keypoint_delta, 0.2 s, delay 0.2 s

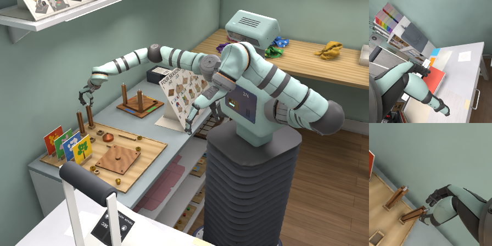R -490 878 1504, 0 100 0, -91 0 42, 30, tips 13 18 105, 20 60 105, 6 61 105. L 52 524 788, 0 100 0, 83 0 55, 81, tips 13 10 103, 18 -89 104, 3 -90 105. Base. Camera 1036, 0 55 83, 100 0 0

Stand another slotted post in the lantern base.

R500534500497499501505499498t500500500i500500500m500500501 L500500500 B500500500
